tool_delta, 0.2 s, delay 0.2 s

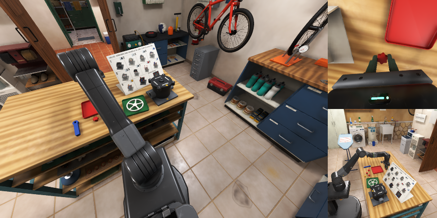R -486 518 693, 1 100 0, -70 0 -71, 30. Base. Camera 586, 0 74 67, 100 0 0

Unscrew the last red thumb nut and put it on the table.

R485500544499499519471 B500500500
